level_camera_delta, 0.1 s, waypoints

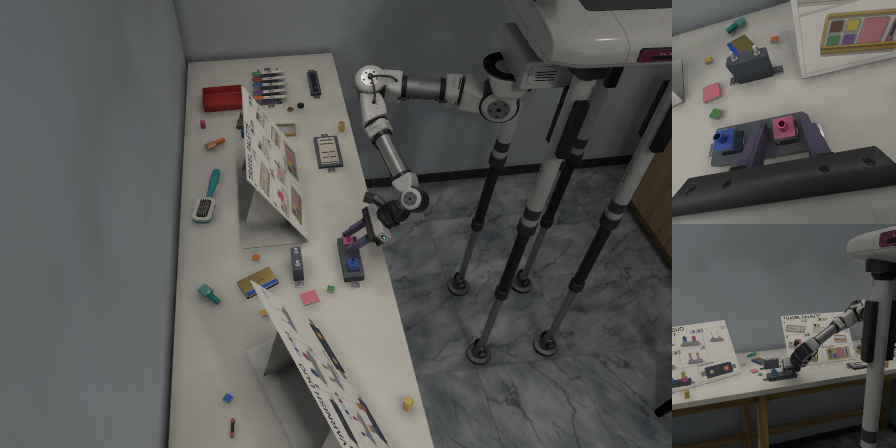R 49 1230 1064, -77 63 -11, -15 0 99, 44. Base. Camera 1271, 1 74 68, 100 -1 0

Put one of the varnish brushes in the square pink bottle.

R516466502500500499485 B501501500
